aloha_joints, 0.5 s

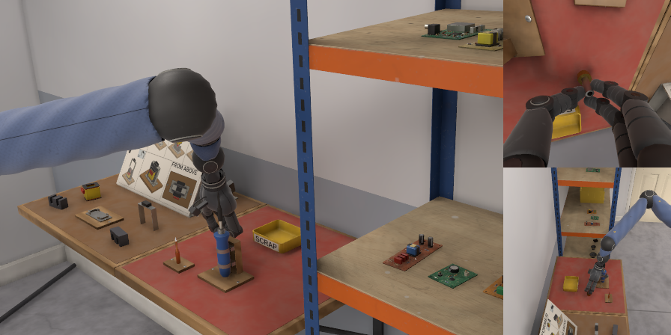R joints 108 43 -121 114 -47 -3 61, 772 -149 52, 25 29 -92, -15 96 25, 1, tips 0 -14 176, 15 15 178, -15 5 176. Torso joints 582. Base. Camera 90 -1566 800, 45 83 -34, 86 -50 -7
[1.882, 0.755, -2.105, 1.985, -0.827, -0.054, 1.070, 0.01, 0.000, -0.014, 0.176, 0.015, 0.015, 0.178, -0.015, 0.005, 0.176, 0.582, 0.000, 0.000, 0.000]

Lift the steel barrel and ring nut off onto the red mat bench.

[1.880, 0.755, -2.104, 1.985, -0.828, -0.057, 1.079, 0.04, 0.000, -0.017, 0.176, 0.015, 0.017, 0.178, -0.015, 0.008, 0.176, 0.582, 0.000, 0.000, 0.000]
